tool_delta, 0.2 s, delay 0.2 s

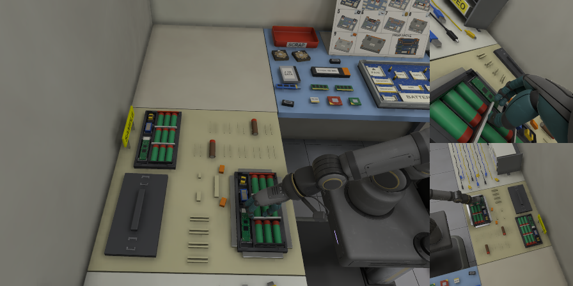R 139 716 369, -14 99 -1, -99 -14 0, 22, tips 12 22 104, 20 57 105, 6 56 106. Base. Camera 1558, 3 76 64, 100 -4 0

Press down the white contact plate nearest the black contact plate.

R500499512500500500501t501499500i500500500m500500500 B500500500
